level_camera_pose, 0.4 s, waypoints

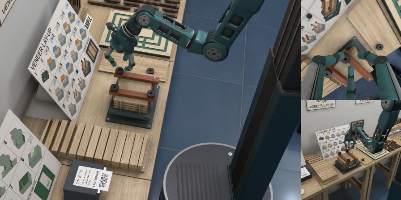R -11 1336 1350, -2 100 4, 99 1 15, 41, tips 0 -29 152, 25 14 153, -24 14 152. Base. Camera 1487, 5 75 66, 100 -7 0
R497834587498600504599501515041t500500500i500500500m500500500 B500500500

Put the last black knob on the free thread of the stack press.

R518848607503600505581494559041
